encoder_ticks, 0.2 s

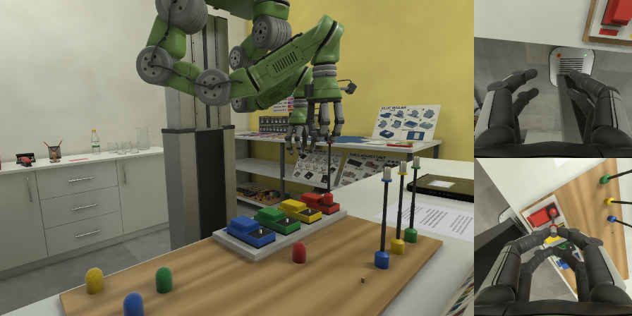R joints -33 -27 83 63 104 165 170, 390 4 986, 1 0 -100, 85 -53 1, 5, tips 18 -9 146, 18 12 146, -18 5 145, -18 -5 145. L joints -8 -68 54 123 54 -141 150, 221 180 916, 0 0 -100, -4 -100 0, 49, tips 18 33 147, 18 -32 147, -18 -32 147, -18 32 147. Torso joints 751. Base. Camera 727 -676 1057, -68 71 -17, 72 69 -3
1671,1739,2992,2763,3235,3926,3977,5,18,-9,146,18,12,146,-18,5,145,-18,-5,145,1962,1279,2665,3444,2664,449,3751,49,18,33,147,18,-32,147,-18,-32,147,-18,32,147,751,0,0,2048

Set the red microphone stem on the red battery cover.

1672,1737,2993,2763,3243,3918,3956,0,18,-7,145,18,8,145,-18,1,144,-18,-1,144,1962,1279,2665,3443,2664,449,3752,50,18,33,147,18,-32,147,-18,-32,147,-18,32,147,751,0,0,2048
